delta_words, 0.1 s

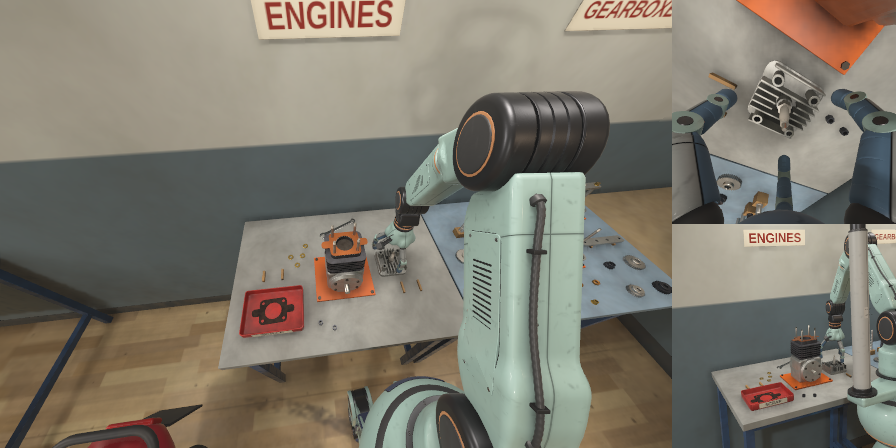R 203 666 430, 0 100 -1, -12 1 99, 116, tips 0 -66 147, 57 33 146, -57 33 147. Base. Head -8 50. Camera 744, 0 76 64, 100 0 0

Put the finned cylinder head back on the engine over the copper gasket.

R down 34 away 1 tipaway 0 open 1t500499500i500500500m500500500 B500500500
